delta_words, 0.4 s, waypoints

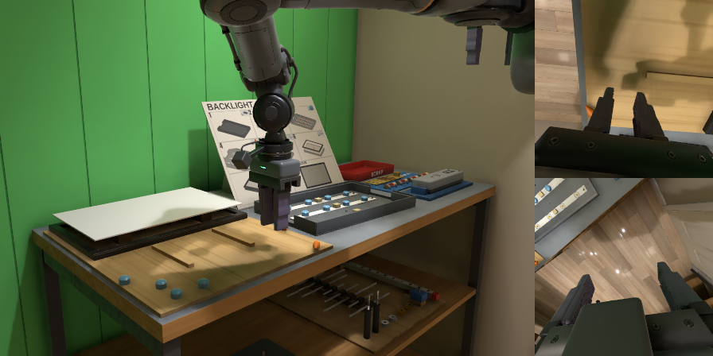R 490 -28 1040, 0 100 0, 95 0 31, 94. L 14 278 845, 0 100 0, -62 0 78, 30. Base. Camera 342, 0 22 97, 100 0 0

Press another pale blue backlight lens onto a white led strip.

R right 0 tipaway 0 L left 82 down 1 near 120 tipaway 0 B500500500
